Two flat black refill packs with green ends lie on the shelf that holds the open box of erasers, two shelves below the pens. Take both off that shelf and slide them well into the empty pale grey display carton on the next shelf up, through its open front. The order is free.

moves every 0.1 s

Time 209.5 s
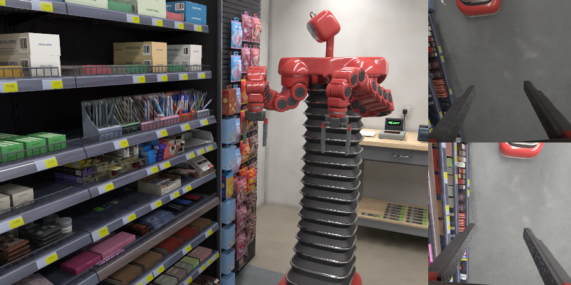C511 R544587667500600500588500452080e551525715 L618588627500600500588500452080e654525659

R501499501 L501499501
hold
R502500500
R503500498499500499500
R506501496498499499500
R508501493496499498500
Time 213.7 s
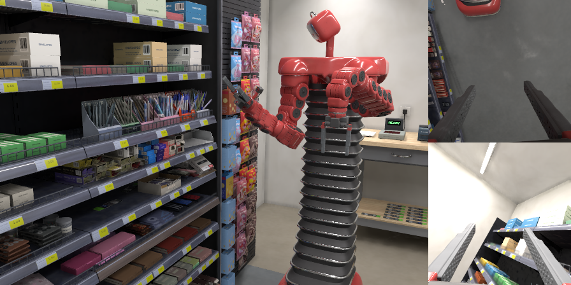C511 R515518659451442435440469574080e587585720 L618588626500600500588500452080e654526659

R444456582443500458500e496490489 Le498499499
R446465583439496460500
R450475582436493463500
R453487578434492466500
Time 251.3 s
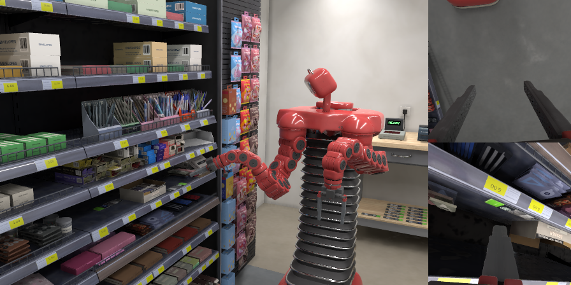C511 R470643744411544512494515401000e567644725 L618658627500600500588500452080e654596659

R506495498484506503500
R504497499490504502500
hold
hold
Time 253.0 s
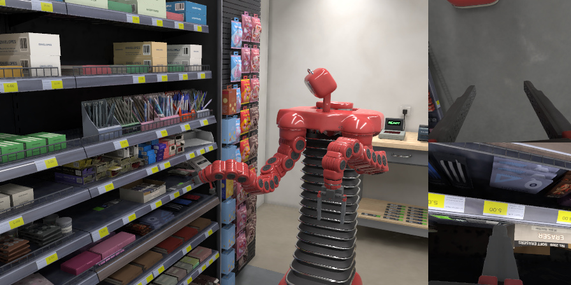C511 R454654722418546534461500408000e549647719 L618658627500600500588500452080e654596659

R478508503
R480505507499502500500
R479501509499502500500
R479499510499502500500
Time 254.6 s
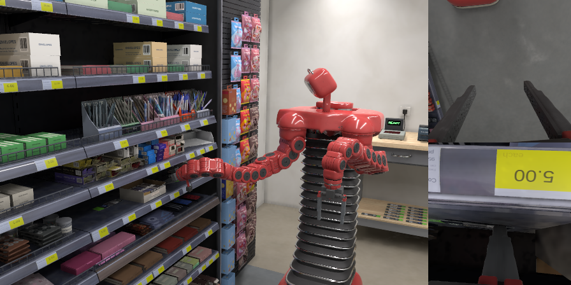C511 R430656746427547549444500417000e524637732 L618658627500600500588500452080e654596659

R499497527500504500500
R503494522500503500500
R512487512500500501500
R524481501501496501500e521511498
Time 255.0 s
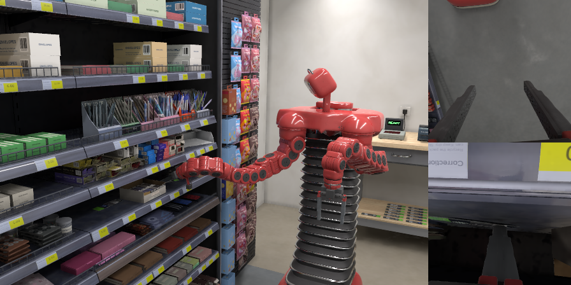C511 R432654752428547551442500418000e523639735 L618658627500600500588500452080e654596659

R541479493501492502500e538519491
R555484490501489502500
R565488491501488502500
R571490493501487502500
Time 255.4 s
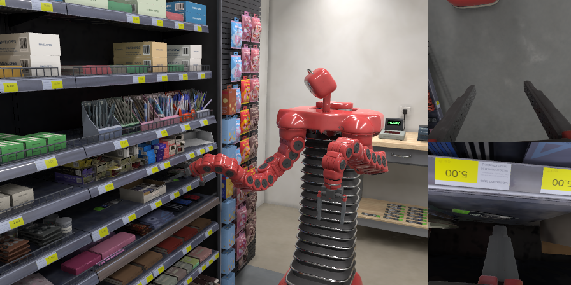C511 R445649748421545542452499412000e538646731 L618658627500600500588500452080e654597659

R573491496502486502500
R573491499502485503500 L501499501
R564492501502487503500
R552495503502489502500
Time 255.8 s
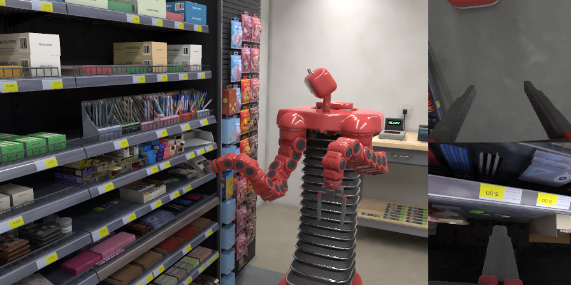C511 R469646747413542527469498405000e562651724 L618658627500600500588500452080e654597659

R534496503
L500499501
hold
R503499501
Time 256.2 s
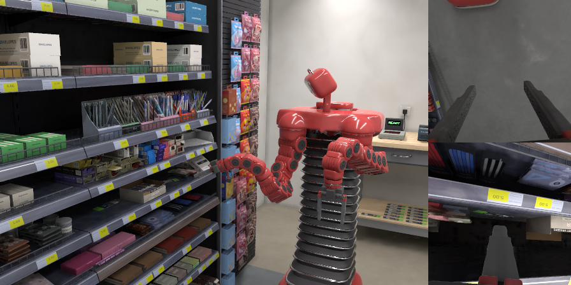C511 R475645747412541524473500404000e571651723 L618658627500600500588500452080e654597659

hold
hold
R492500504500500500538
R482502509500500501500
R467505516
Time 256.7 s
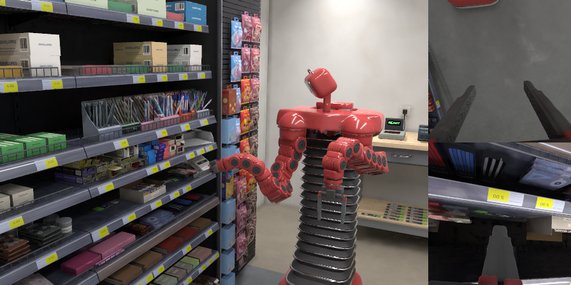C511 R473646748412540525473500404001e569651723 L618658627500600500588500452080e654597659

R456507521500501502500
R448508524
R445508525501501502500
R446508524e456505531 Le498500499
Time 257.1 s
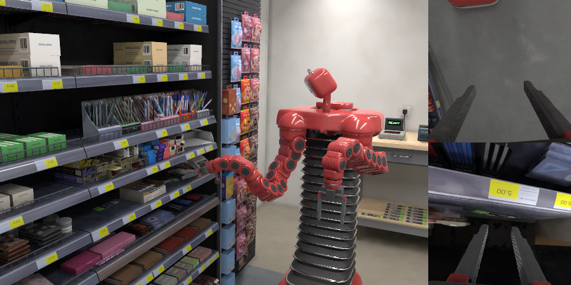C511 R458648755412539526471500404038e556653731 L618658627500600500588500452080e654597659

R449508522500500502500e460503531 Le498500499
R455507520
R460508516
R467509514
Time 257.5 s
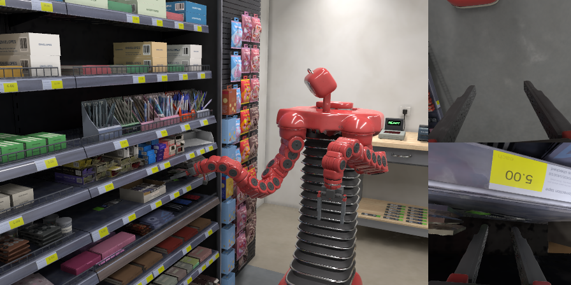C511 R443651761412538527470500404038e544654740 L618658627500600500588500452080e654597659

R474511510
R484510507
R492510503
R499506501500501500500
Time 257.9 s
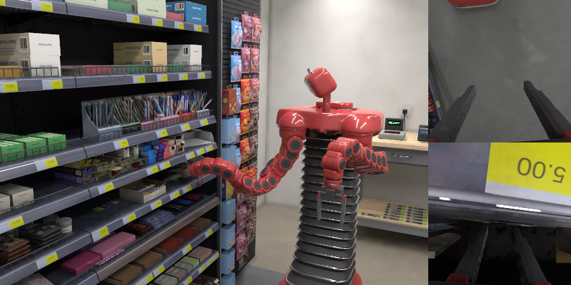C511 R437654763411538527471500404038e539656745 L618658627500600500588500452080e654597659

R502503499500503500500
R506503496500508499500
R509503494500512499500
R512503492499516498500
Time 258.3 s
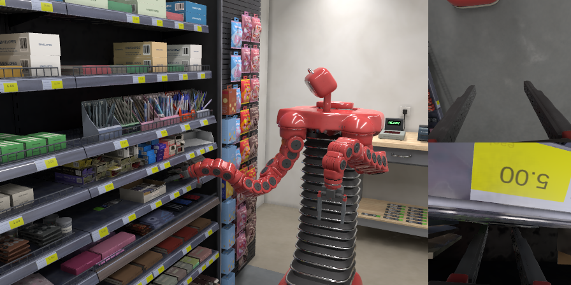C511 R438655762413537532465500406038e539656743 L618658627500600500588500452080e654597659

R513503492499518498500
R514503492499520498500
R516503493499521499500
R517503493499521499500
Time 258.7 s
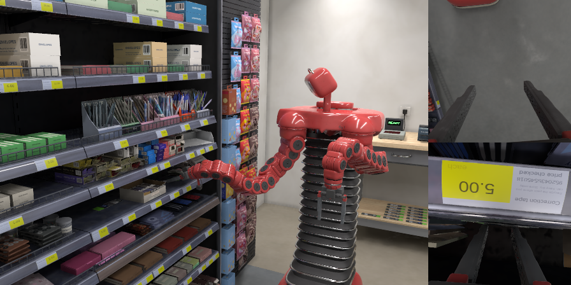C511 R442655760421538549447500415038e537654737 L618658627500600500588500452080e654597659

R517503493499521499500
R519502495498522499500
R520498494498522499500
R521498495499522499500
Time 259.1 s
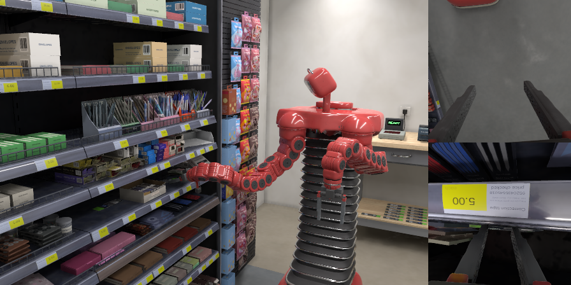C511 R446656758435540565429500429038e533648730 L618658627500600500588500452080e654597659

R522498494499522499500
R519498496499520500500
R517497498499517500500
R513491499
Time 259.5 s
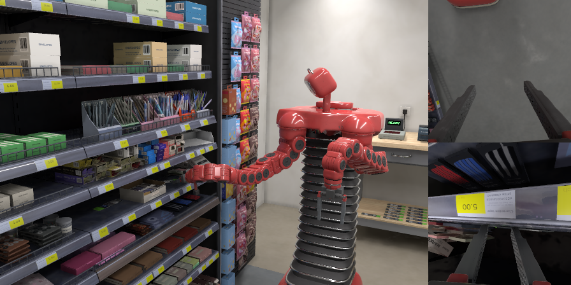C511 R452656756451540577416500446038e529638725 L618658627500600500588500452080e654597659

R509484499500503500500e499484498
R509481497500494500500e512503504
R512482497500487501500e525520506
R518486497500482501500
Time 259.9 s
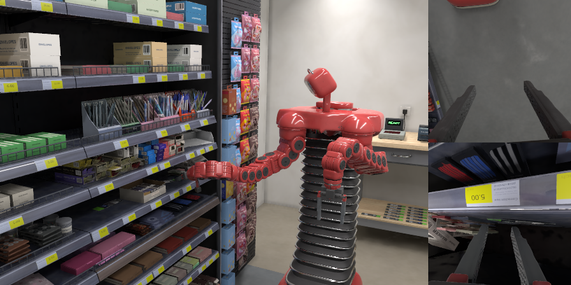C511 R454652755451540577416500446038e532637725 L618658627500600500588500452080e654597659

R523489499500478501500
R526489500501476501500
R528490502502476501500
R528491502502476501500 L501499501
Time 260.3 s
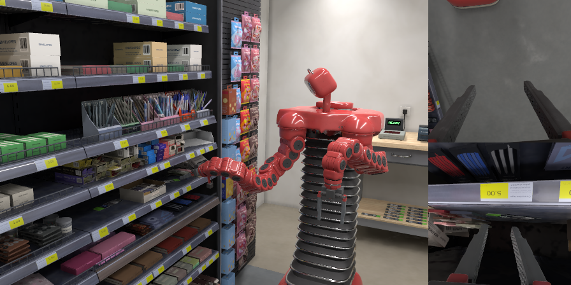C511 R462648752431540560434498425038e549647724 L618658627500600500588500452080e654597659

R528491502502476501500
R528491500502475501500e556502496 Le499500498
R528492500502475501500e552499498
R526492500502477502500e543499499
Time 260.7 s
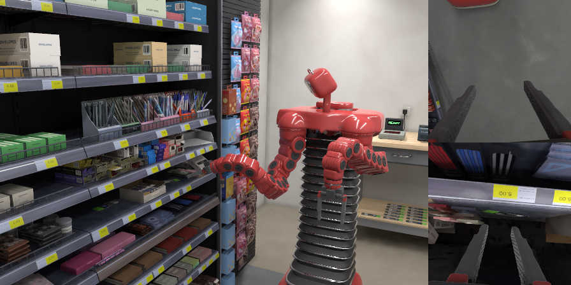C511 R470646752417540539457499410038e567648723 L618658627500600500588500452080e654597659

R522493499502481502500e532498500
R516494499502487502500
Re510501501
R505496499501497501500 L500499501
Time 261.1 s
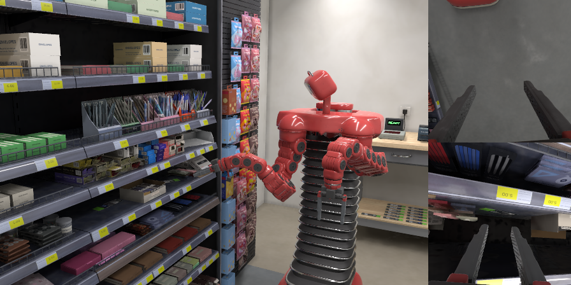C511 R475644752411538525473499404038e576646723 L618658627500600500588500452080e654597659

hold
R501498501
hold
hold
R493501505500503500462 L500500500
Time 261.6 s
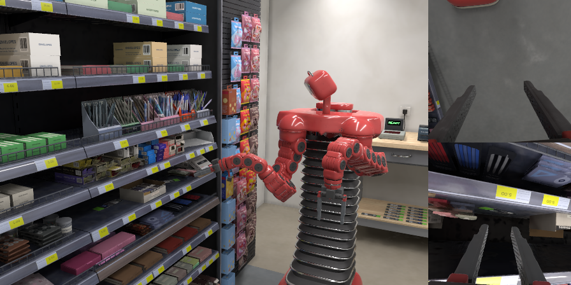C511 R476644751410537523475500403038e576646722 L618658627500600500588500452080e654597659

R483503510500507499500e473516506
R470507517499513499500
R459511522499517498500
R453514528499520498500
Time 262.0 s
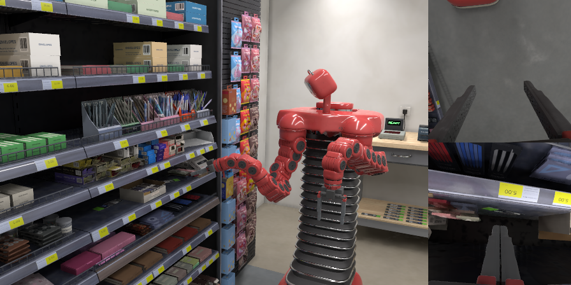C511 R469645755414538533464500407000e565651725 L618659626500600500588500452080e654596659

R451515530499520498500
R454514531499517498500
R458512530498513498500
R462508528498508498500
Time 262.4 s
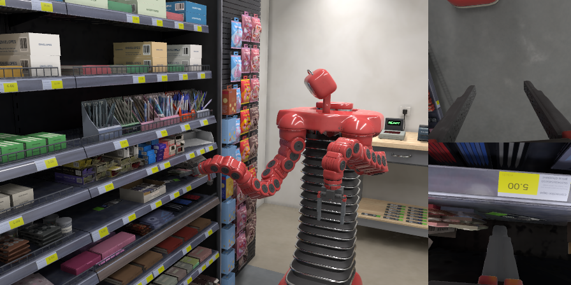C511 R454650764423540549446500416000e545653733 L618659626500600500588500452080e654596659

R466506526498504498500
R468504524498501498500
R469503522
R473506519498499498500
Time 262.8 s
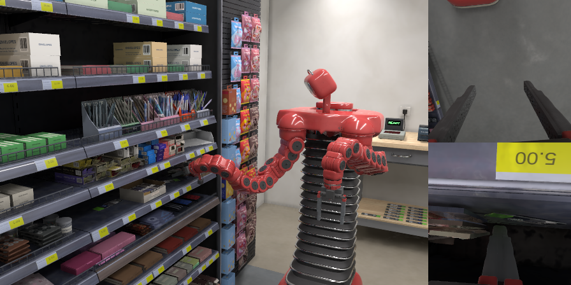C511 R443652772426543552442500418000e534651741 L618658627500600500588500452080e654596659

R478508515498499498500
R486509510498499497500
R493509505498499497500
R499507501
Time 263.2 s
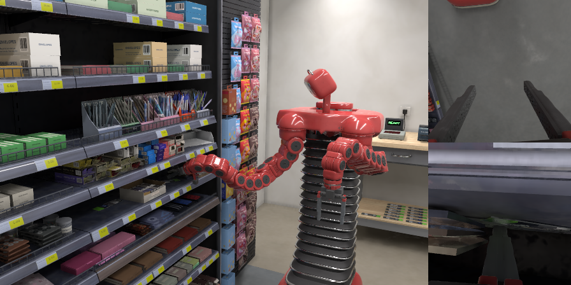C511 R438655776427546551443501418000e529650746 L618658627500600500588500452080e654596659

R503504499
R507501497
R511501495
R515501491
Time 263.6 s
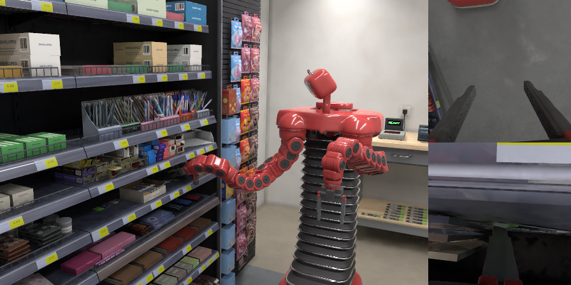C511 R438656775427546550443500418000e530651746 L618658627500600500588500452080e654596659

R517501487
R519501484
R519501483e516500483
R519501483
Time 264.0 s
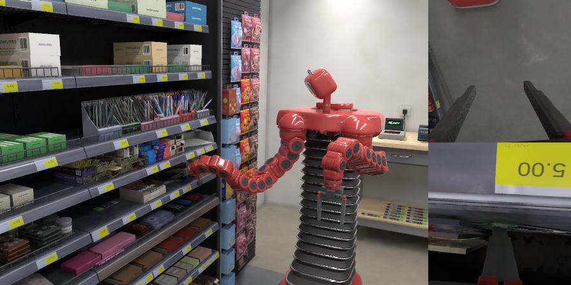C511 R444656771427546550443500418000e534652741 L618659627500600500588500452080e654596659

R518501482
R517501481
R516501480
R515501478
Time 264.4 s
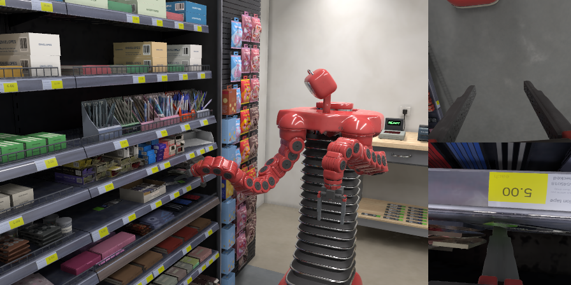C511 R448656767427546550443500418000e539652737 L618658627500600500588500452080e654596659

R514502477
R512502476
R511502476
R511502476
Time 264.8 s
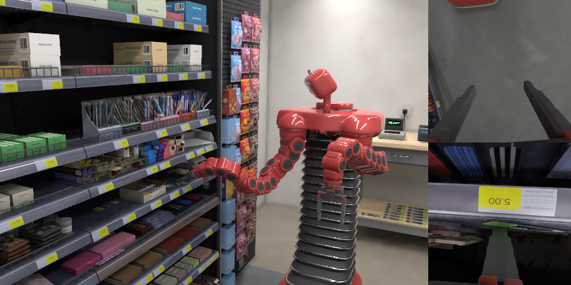C511 R452656759427546551443500418000e542652732 L618658627500600500588500452080e654596659

R510502477
R508499483
R507495489
R510487493500497500500
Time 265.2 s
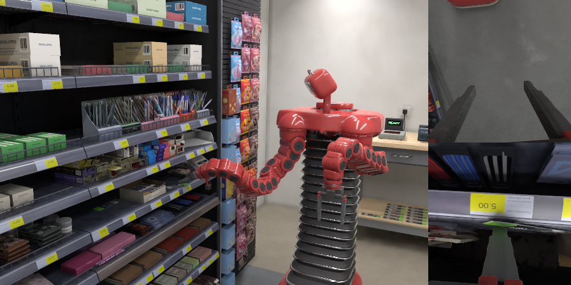C511 R455656753427546551443500418000e544652729 L618659626500600500588500452080e654596659

R516477492501495502500
R528472482502489505500
R537472470503485506500e552499477
R539476467503485507500e556501478 Le498499499
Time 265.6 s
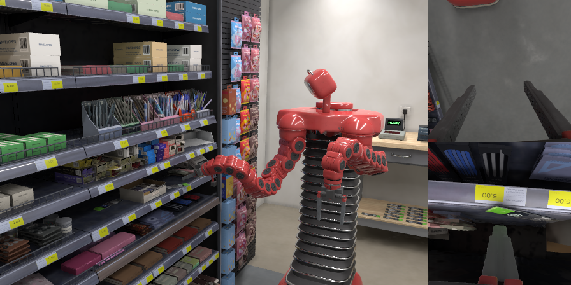C511 R461648748421543544451499413000e553650724 L618658627500600500588500452080e654596659

R534482472504488506500
R523488483503492504500 L501499501
hold
hold
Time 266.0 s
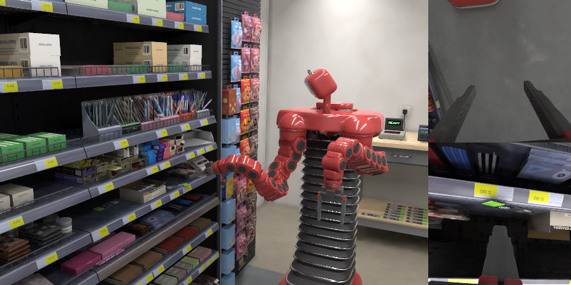C511 R470644741415538535462500408000e566650720 L618659626500600500588500452080e654596659

hold
hold
R499500501500496501540
R498501502500492503540
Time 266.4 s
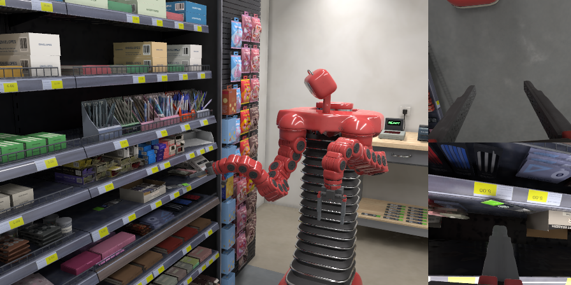C511 R470644741413537534464500407000e566650720 L618659626500600500588500452080e654596659

R496502505500486504540
R495504507500481505540
R494504511500479507540e519499519
R494504512500477508535e514499521
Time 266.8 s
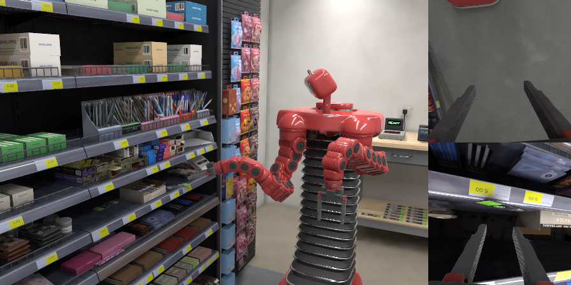C511 R468645742407533515484498401050e572650724 L618659626500600500588500452080e654596659

R495504514500478508500e506507524
R495503514500478508500e495514527
R495503513500477508500e483522532
R495501510500476509500e475531539
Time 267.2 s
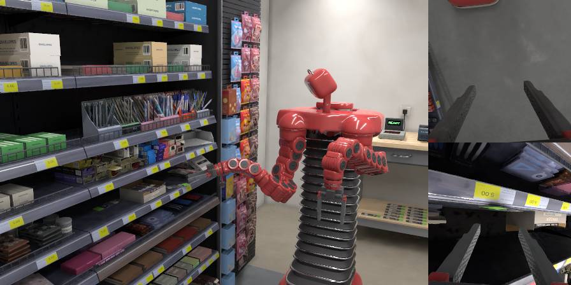C511 R466648745404527494505497400064e572653732 L618659627500600500588500452080e654597659

R495499509500476509500e471533545
R495501506501475509500
R493505504499476511500
R490509503497477512500e478528546
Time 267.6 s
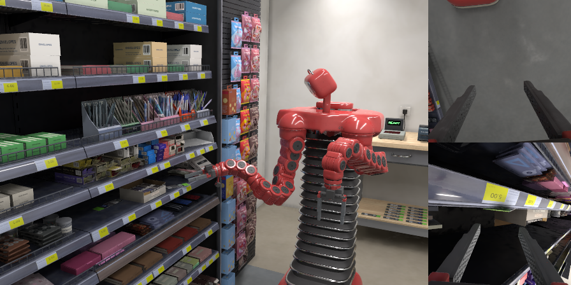C511 R464649748407516467533500406064e564663746 L618659627500600500588500452080e654597659

R491513502496483510500e484530539
R493513501496488507500e489527530
R496513500497493504500
R498512500
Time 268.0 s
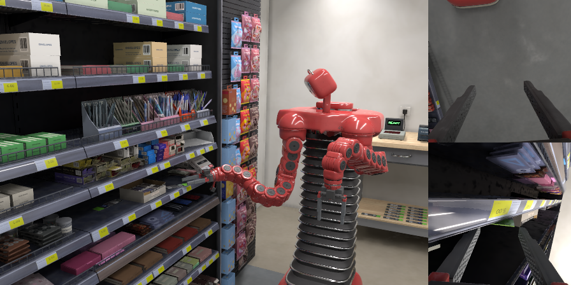C511 R461654748411507455545500411064e560671756 L618659627500600500588500452080e654597659

R498509499
R499506500
hold
hold
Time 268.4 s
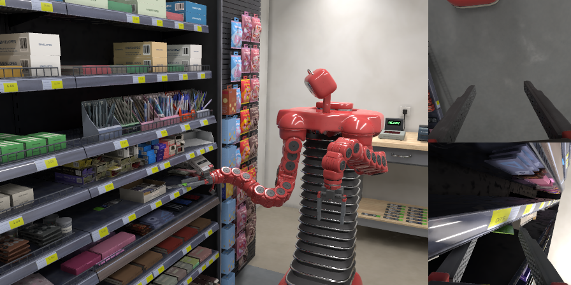C511 R461656748411506454546500411064e560673757 L618659627500600500588500452080e654597659

R501500501
hold
hold
R501500501500500500470
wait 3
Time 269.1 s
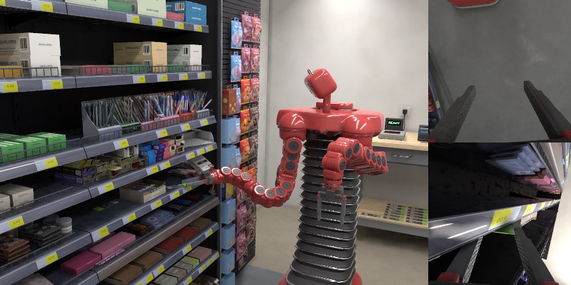C511 R461656748411506454546500411043e560674758 L618659627500600500588500452080e654597659

R501500500500500499500
hold
R501498500
R501493500
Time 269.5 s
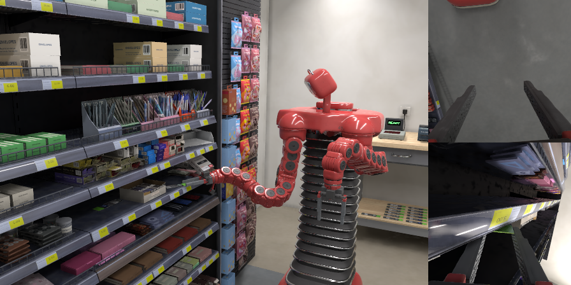C511 R461656748411507454546500411041e560673758 L618659627500600500588500452080e654597659

R501484496500502499490
R503471489501507498500
R505462480502514496500
R508457472502519494500
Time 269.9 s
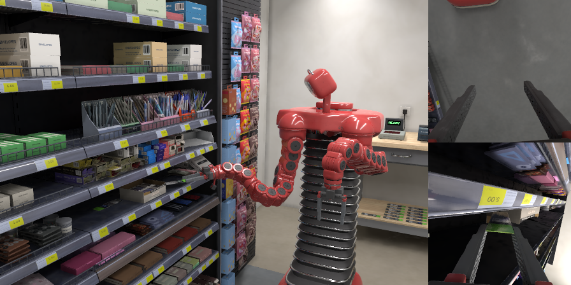C511 R461648744408511461539500408041e560669753 L618658627500600500588500452080e654597659

R508458468501523493500
R506460466500525494500
R501467465498526494500
R493474464497526495500
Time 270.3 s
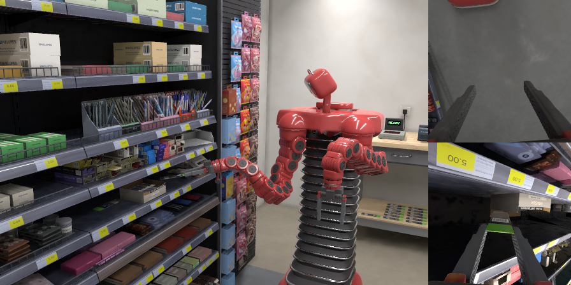C511 R462638733403519486513497401041e565657734 L618659627500600500588500452080e654597659

R487481462496525496500
R483485464496525497500
R481490465495525496500
R479491467494526496500
